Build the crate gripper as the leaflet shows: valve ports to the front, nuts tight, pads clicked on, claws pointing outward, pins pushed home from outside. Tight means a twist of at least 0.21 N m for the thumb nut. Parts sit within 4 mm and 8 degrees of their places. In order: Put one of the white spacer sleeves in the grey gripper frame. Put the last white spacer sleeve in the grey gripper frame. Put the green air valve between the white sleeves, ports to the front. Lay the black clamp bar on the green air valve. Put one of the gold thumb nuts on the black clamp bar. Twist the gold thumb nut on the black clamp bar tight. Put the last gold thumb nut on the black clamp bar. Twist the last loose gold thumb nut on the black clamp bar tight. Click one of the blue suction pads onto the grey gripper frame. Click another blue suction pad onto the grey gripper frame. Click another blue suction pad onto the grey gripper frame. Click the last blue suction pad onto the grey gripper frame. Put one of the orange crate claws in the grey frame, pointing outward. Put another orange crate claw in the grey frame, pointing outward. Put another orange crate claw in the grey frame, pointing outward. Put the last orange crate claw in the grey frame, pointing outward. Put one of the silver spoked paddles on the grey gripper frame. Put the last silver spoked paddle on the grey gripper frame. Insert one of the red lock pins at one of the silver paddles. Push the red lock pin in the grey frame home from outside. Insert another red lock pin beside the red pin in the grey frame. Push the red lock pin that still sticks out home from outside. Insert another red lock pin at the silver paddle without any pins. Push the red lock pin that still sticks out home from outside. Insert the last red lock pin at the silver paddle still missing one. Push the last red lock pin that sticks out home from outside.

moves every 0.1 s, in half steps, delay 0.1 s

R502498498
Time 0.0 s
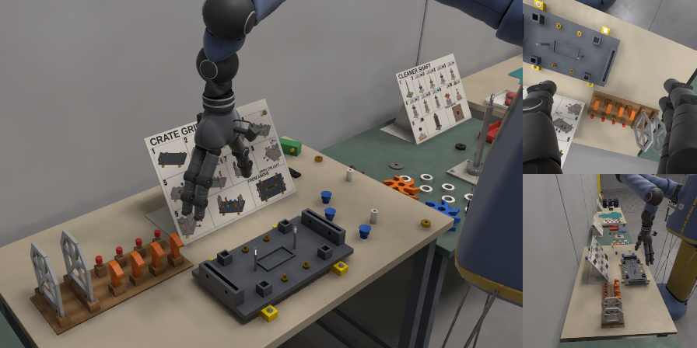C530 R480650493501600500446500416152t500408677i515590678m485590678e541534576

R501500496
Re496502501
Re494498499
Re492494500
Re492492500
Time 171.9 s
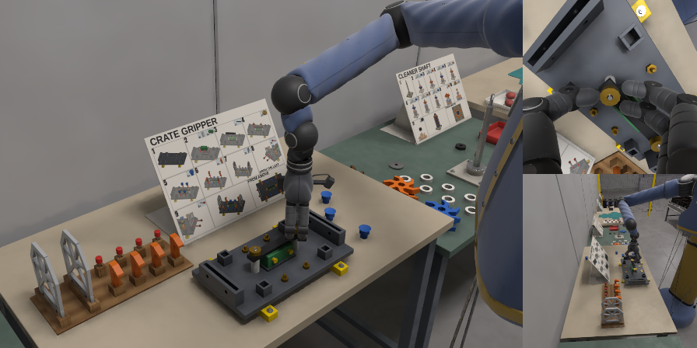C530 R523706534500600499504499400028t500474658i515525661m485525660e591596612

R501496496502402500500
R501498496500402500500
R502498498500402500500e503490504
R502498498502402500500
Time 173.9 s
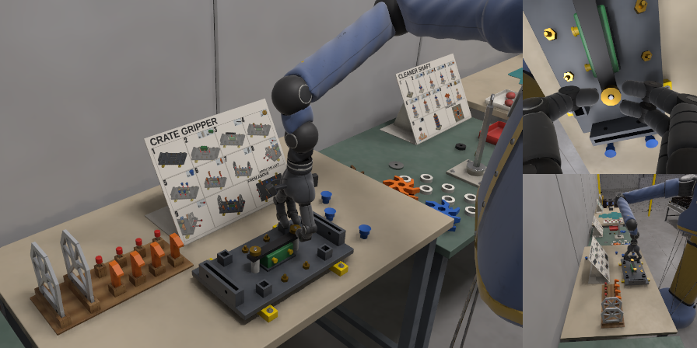C530 R523706534500600500458500591028t500474658i515525661m485525660e587588613

hold
Rt500501500i500499500m500499500
Rt500505500i500494500m500491500e500490502
Rm500490500
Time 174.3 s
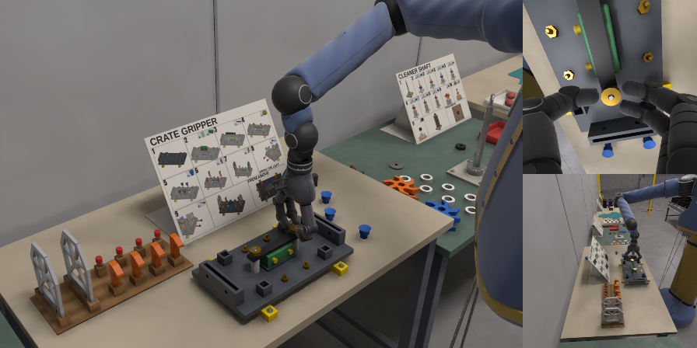C530 R523706534500600500457500590027t500474658i515524661m485524660e587588613

Rt500504500i500494500m500495500
R502496498t500498500i500494499e502494502
Rt500501498i500497498m500497498
Rt500507496i500494497m500492496
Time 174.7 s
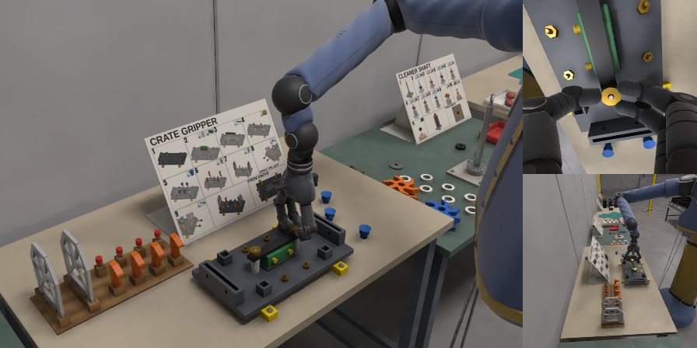C530 R523706534500600500457500590019t500477659i515518661m485518661e586586613

Rt500511494i500492495m500490495
Rt500509496
R501496496500508500500t500510496i500490496m500489496e500490502
R501496496500520500500e498486502
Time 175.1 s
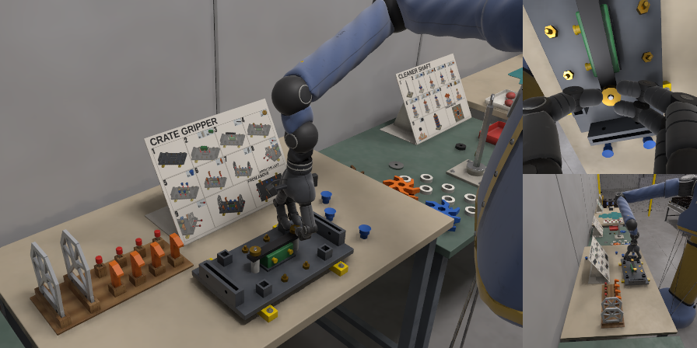C530 R523706534500600500458500591015t500479657i515518660m485516660e586586613

R501496496500546500500t500510495i500489495m500489495
R501498496500576500500t500511494i500488494m500488494
R502498498500594500500t500512494
R502498498500600500500t500513494i500488494m500487494e509506502
